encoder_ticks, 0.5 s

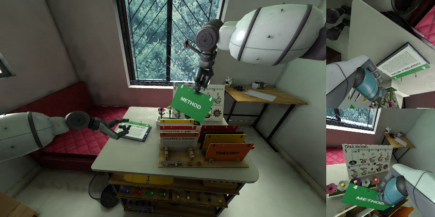R joints 146 42 -101 96 87 -93 103, 786 -181 345, -12 27 -96, 63 -72 -28, 0, tips 21 50 152, 25 66 155, 8 56 79. L joints 111 69 -94 112 -73 31 5, 758 218 138, 78 -62 -12, 38 31 87, 7, tips 21 -38 154, 24 -78 155, 8 -54 93. Torso joints 380. Base. Head 0 32. Camera 243 0 572, 85 0 -53, 0 -100 0
3705,2524,894,3144,3042,990,3221,0,21,50,152,25,66,155,8,56,79,3314,2838,981,3321,1222,2404,2102,7,21,-38,154,24,-78,155,8,-54,93,380,0,0,2048,2047,2412

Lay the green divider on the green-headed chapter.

3663,2420,932,3032,3202,945,3455,0,23,62,149,27,52,150,8,56,79,3061,2796,1233,3185,1711,2507,1443,7,21,-39,154,24,-77,155,8,-54,93,380,0,0,2048,2046,2414
